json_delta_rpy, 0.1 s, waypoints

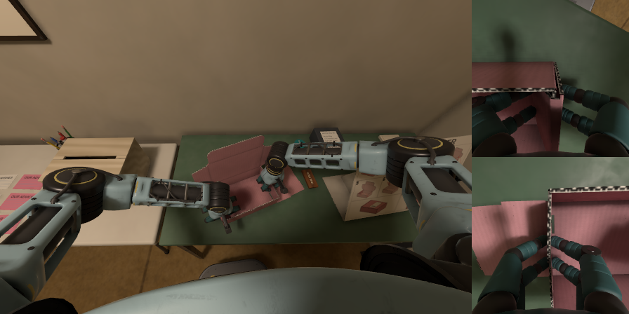R 427 -192 27, 0 0 -100, -24 97 0, 0, tips 18 -8 131, 19 6 127, -19 7 126, -19 -7 126. L 346 18 18, 13 3 -99, -23 97 0, 29, tips 19 16 109, 19 -28 113, -19 -28 112, -19 17 109. Base. Head -8 55. Camera 125 -11 703, 57 -8 -82, -14 -99 0

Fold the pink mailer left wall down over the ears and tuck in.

{"right": {"position": {"x": -0.2, "y": 0.5, "z": -1.9}, "rotation": {"roll": 0.0, "pitch": 0.2, "yaw": 0.0}, "thumb": {"thumb_x": -0.2, "thumb_y": 10.2, "thumb_z": -4.3}, "index": {"index_x": 0.0, "index_y": -11.0, "index_z": -5.7}, "middle": {"middle_x": 0.0, "middle_y": -12.6, "middle_z": -6.5}, "ring": {"ring_x": 0.0, "ring_y": 12.4, "ring_z": -6.5}}, "left": {"position": {"x": -0.3, "y": 1.4, "z": -2.4}, "rotation": {"roll": 0.5, "pitch": -1.6, "yaw": -0.3}, "grip": 0.23, "thumb": {"thumb_x": 0.0, "thumb_y": -3.5, "thumb_z": 0.0}, "index": {"index_x": 0.0, "index_y": 1.3, "index_z": -1.1}, "middle": {"middle_x": 0.0, "middle_y": -0.7, "middle_z": 0.0}, "ring": {"ring_x": 0.0, "ring_y": -3.7, "ring_z": 0.0}}, "base": {"forward": -0.1, "left": 0.1, "turn_left": 0.0}, "head": {"pan": 0.1, "tilt": 0.0}}
